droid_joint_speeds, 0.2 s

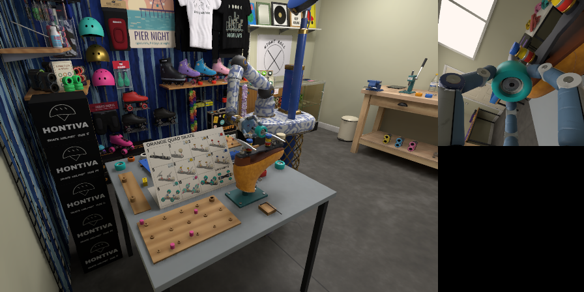R joints -16 50 16 111 103 73 17, 394 455 1038, -15 99 1, -1 1 -100, 52, tips 0 -32 147, 29 17 146, -31 18 146. Torso joints 571. Base. Camera 1003 1356 1424, -36 -84 -40, -92 40 0

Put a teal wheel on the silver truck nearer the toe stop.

[-0.05, 0.02, 0.03, -0.05, 0.05, -0.05, 0.00, 0.74, 0.000, 0.000, 0.000, 0.000, 0.000, 0.000, 0.000, 0.000, 0.000, 0.000, 0.000, 0.000, 0.00]
